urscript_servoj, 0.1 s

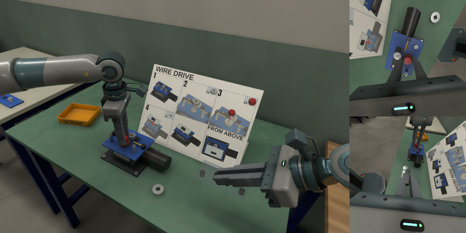R joints -5 70 15 112 -63 75 -55, 482 -393 1027, 25 76 -60, 95 -32 -1, 13. L joints 84 5 -85 78 -97 93 -10, 636 -68 954, 0 0 -100, -99 -13 0, 34. Torso joints 726. Base. Camera 142 -337 1445, 79 15 -60, 19 -98 2
servoj([-0.0789, 1.2166, 0.2619, 1.9470, -1.0927, 1.3012, -0.9589]) # right
rq_move(230) # right
servoj([1.4667, 0.0875, -1.4785, 1.3548, -1.6941, 1.6261, -0.1793]) # left
rq_move(188) # left
set_torso([0.726])
set_base([0.000, 0.000, 0.0000])

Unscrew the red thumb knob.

rq_move(254) # right
servoj([1.4820, 0.0866, -1.5029, 1.3529, -1.6731, 1.6071, -0.8227]) # left
set_base([0.000, 0.000, -0.0001])
